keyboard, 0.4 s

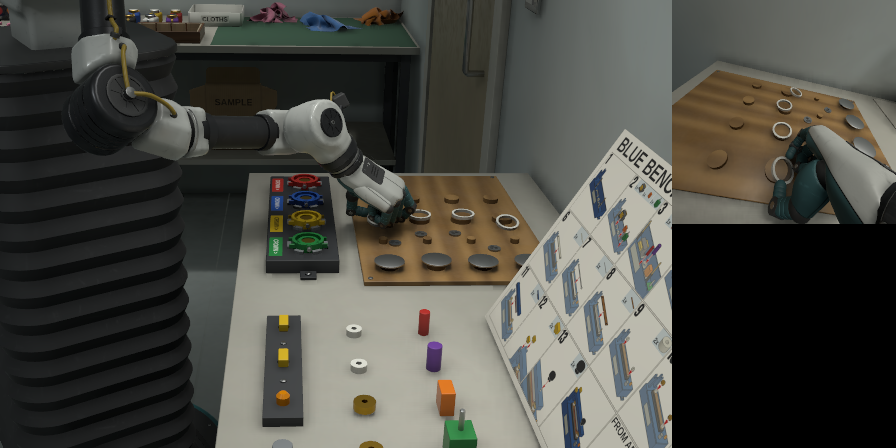R 81 547 1296, -1 92 39, 98 8 -17, 19, tips 17 23 106, 17 70 107, 6 43 70, -10 40 63, -21 39 57. Base. Camera 551, 1 39 92, 100 -2 0

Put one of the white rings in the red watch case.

> a7 r23 w5 k1 q5 l1 x3 middle 0 1 -1 ring 0 1 -1 little -1 1 -1
